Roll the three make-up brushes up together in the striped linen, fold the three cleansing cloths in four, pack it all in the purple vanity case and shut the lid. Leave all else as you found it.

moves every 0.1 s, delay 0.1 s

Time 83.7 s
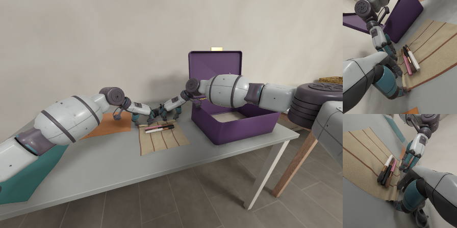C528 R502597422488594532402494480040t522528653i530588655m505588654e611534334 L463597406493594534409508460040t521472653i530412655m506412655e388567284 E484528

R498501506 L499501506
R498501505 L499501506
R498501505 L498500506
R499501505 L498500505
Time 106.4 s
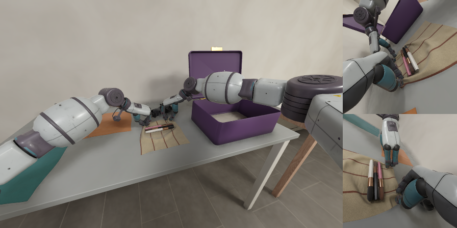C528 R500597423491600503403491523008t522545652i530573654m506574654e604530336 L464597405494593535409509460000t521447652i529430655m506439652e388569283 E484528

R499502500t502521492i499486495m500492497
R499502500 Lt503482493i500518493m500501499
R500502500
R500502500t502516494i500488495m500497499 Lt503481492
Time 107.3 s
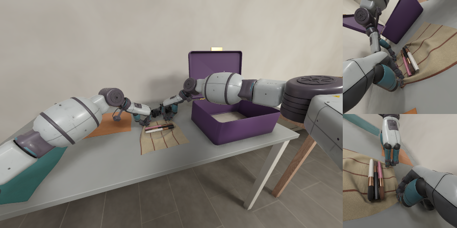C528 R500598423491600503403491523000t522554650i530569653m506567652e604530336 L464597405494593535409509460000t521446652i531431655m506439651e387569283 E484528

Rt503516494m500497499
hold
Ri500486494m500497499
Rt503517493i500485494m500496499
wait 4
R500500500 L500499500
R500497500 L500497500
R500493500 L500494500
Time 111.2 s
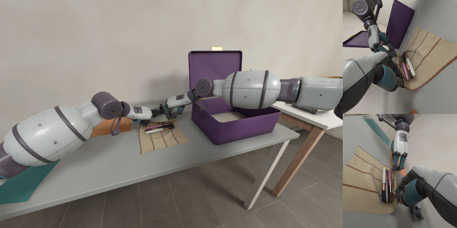C528 R505586405481591536403478503000t522555650i531568654m506566652e630525322 L467589394486579560408512463000t521446652i530431655m506437652e377571272 E484528

R503507490508496500500 L501506493506500502500
R503507490508497501500 L502505494506500502500
R502508490509498501500 L502505494507500502500
R503509491508499502500 L502505494506500501500
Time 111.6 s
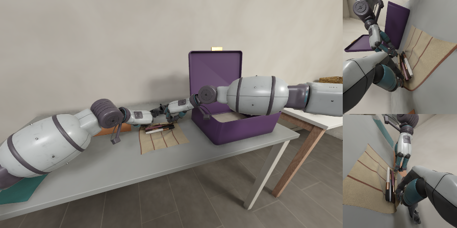C528 R506588402477586546403477496000t522555650i531568654m506566652e635527318 L467591391484572567407513464000t521446652i530431655m506437652e375575268 E484528

R502508492507499502500 L501504495505500501500
R502508493505499502500 L500502497504500501500
R501506495504500501500 L500503498503500501500
L500501499
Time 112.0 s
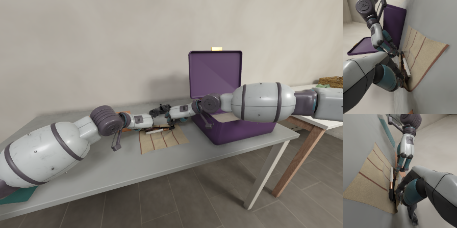C528 R507591399475580554404475492000t522555650i531568654m506566652e639528315 L468592390483567572407514465000t521446652i530431655m506437652e374579265 E484528

hold
hold
hold
R501499498 L501500499
R501499497 L501500497
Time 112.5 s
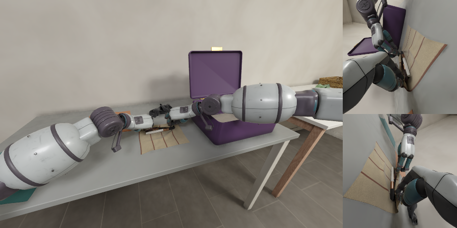C528 R507592398475580555404475492000t522555650i531568654m506566652e639528315 L468592389483566573407514465000t521446652i530430655m506437652e374579264 E484528

R501499497 L501500496
R500499498 Lt502493498
Rt502509496i499491496m500501499 Lt502498499i499506497m500496501
R500500499t501494501i499502499m500508501 Lt501509501i499497499m500491502
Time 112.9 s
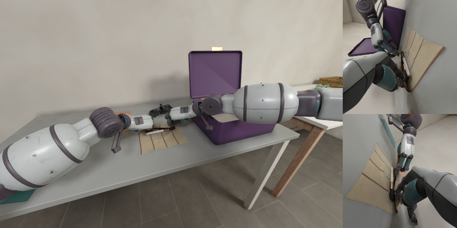C528 R507591397475580555404475492000t522555650i531568654m506566652e640528315 L468592388483566573407514465000t521446652i530431655m506437652e373579264 E484528

Rt500483503i499510501m500513502 Lt501516501i500491499m500488501
Rt500481503i499511501m500512502 Lt501517502i500490500m500488501
Rm500507501 Lt500510501
Rt500495500i500503500m500502500 Li500498500
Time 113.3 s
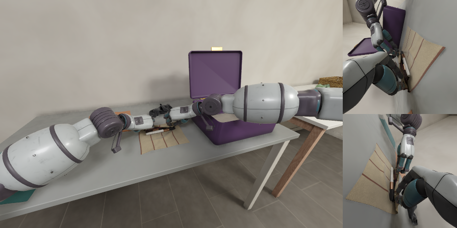C528 R507591397475580555404475492015t522541653i530577654m506578654e640527314 L468592388483566573407514465015t521460653i530423654m506425654e373579264 E484528

hold
hold
hold
hold
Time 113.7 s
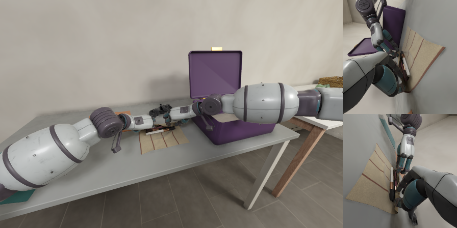C528 R507591397475580555404475492023t522537653i530579654m506580654e640527314 L468592388483566573407514465022t521463653i530421654m506421654e373579264 E484528

hold
R500497500t500497500i500503500m500503500 L500496499499500500500t500501500i500498500m500498500
R500494500498500500500t500493500i500506500m500506500 L500492499498500499500t500505500i500495500m500495500
R500490500497500499500i500506500m500506500 L500487499497500499500t500507500i500493500m500493500
R501488500496500498500 L500486499495500499500e499483507
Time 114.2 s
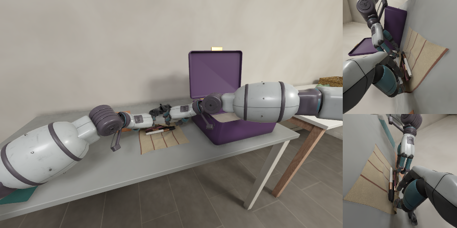C528 R507590397475581553403475493031t521532653i530584654m506584654e640527314 L468590388483568572407514465028t521466653i530418654m506418654e373578264 E484528

R500488501495499498500 L500486500492501499500
R500489501494498497500 L499488500490502499500
R500491502493498496500 L499489501489503499500
R500490502493498495500 L499490501488503499500
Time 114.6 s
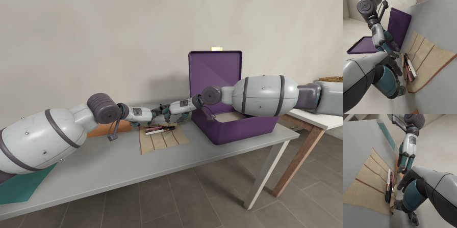C528 R507585397477585547403478493036t521530653i530586654m506586654e639526315 L468585387485576564407511466036t521470653i530414654m506414654e373571268 E484528

R500491501492497494500 L498489501488503499500
R500491501492497494500 L498490501488503499500
R501492502492497494500 L498491501488503499500
R501493502493497495500 L498493502488503499500
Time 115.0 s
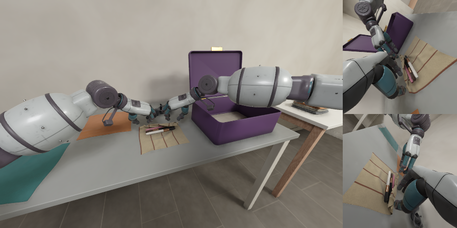C528 R508582397483592536402485491036t521530653i530586654m506586654e634523318 L468581387489586550405507469036t521470653i530414654m506414654e375564273 E484528

R500494502494497495500 L497495502489503499500
R501496502494498495500 L498496501491503499500
R501497502495498496500 L498497501493502499500
R500498501497499498500 L498498500495501499500
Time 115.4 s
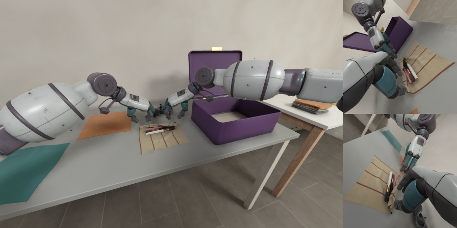C528 R509580397488596527401492488036t521530653i530586654m506586654e629521321 L467579387493592538404504472036t521470653i530414654m506414654e379560277 E484528

R500499500498500499500 L499500500497501500500
L500500500
hold
hold
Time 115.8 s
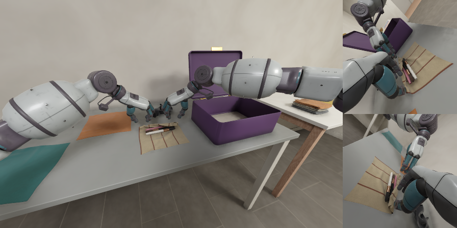C528 R509579397490596524401493487036t521530653i530586654m506586654e628520322 L466579387494594534404503473036t521470653i530414654m506414654e380559278 E484528

R500503498 L500503500
R501506496 L500506500
R501510495 L500509501
R501511495 L501510501e499501499
R501512496 L501511501
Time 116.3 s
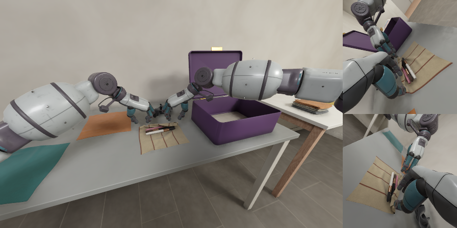C528 R509581396490596525401493487036t521530653i530586654m506586654e629521322 L466581387494594534404503473036t521470653i530414654m506414654e380560278 E484528

R501512497 L500510501
R500512498 L500510501
R499511500 L500509501
R499511503 L500509502
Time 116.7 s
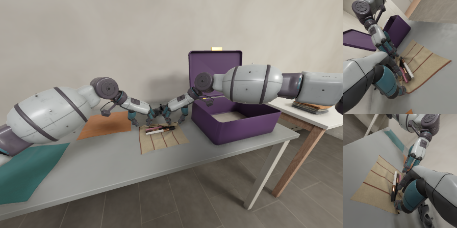C528 R509586395490596525401493488036t521530653i530586654m506586654e629522322 L466586388494594534404503473036t521470653i530414654m506414654e380562278 E484528

R498511506 L500509503
R498508508 L499509504
R497504510 L499508506
R497501511 L498506507
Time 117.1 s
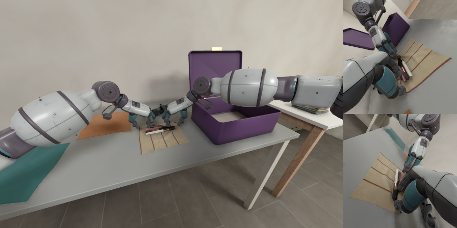C528 R508591397490596524401493487036t521530653i530586654m506586654e628524323 L466589389494594534404503473036t521470653i530414654m506414654e380564278 E484528

R496500511 L498504509
R496500512 L497503509
R496500513 L498502509
R497501513 L498503509
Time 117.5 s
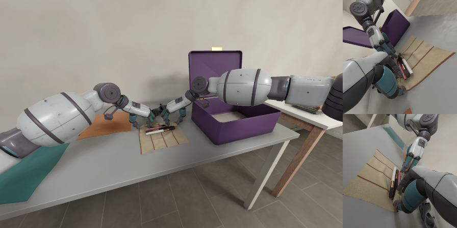C528 R507591401490596524401493487036t521530653i530586654m506586654e624525325 L465591392494594534404503473036t521470653i530414654m506414654e382565279 E484528

R497501512 L498504508
R498502511 L497506508
R497503511 L497506508
R497506510 L498506508
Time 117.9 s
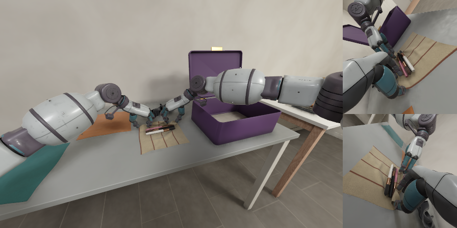C528 R506591407490596524401493487036t521530653i530586654m506586654e620526328 L464593396494594534404503473036t521470653i530414654m506414654e384565281 E484528

R497508510 L498505508
R498508510 L498503509
R497507510 L497501509
R497504510 L497500509e504495504
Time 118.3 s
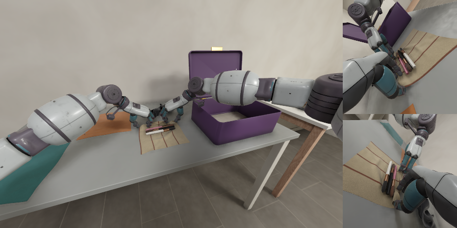C528 R504594411490596524401493487036t521530653i530586654m506586654e617528330 L463595399494594534404503473036t521470653i530414654m506414654e386566282 E484528

R497502511e492507505 L497500509
R497500511 L497500510
R497502511 L497502509
R496499511 L498500509
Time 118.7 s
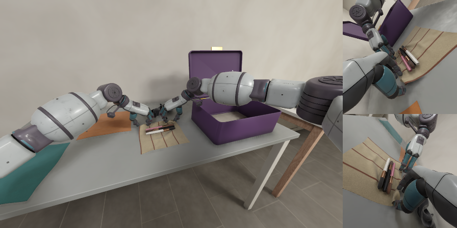C528 R503595415490596524401493487036t521530653i530586654m506586654e613530332 L462595403494594534404503473036t521470653i530414654m506414654e388565284 E484528

R497499509 L498500507
R498499508 L498500506
R498500506 L498500505
L499500503
